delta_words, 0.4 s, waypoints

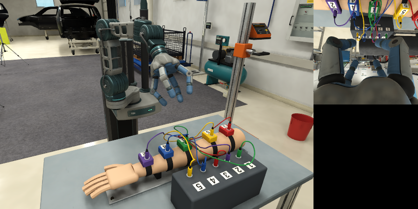R 69 248 612, 34 71 -62, 86 -50 -10, 75, tips 0 -47 158, 47 0 158, 0 47 158, -47 0 157. Base. Camera 552, 0 42 91, 100 -1 0

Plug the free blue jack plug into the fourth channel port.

R left 1 up 1 away 2 tipaway 0 close 1t500500500i500500500m500500500r500500500 B500500500
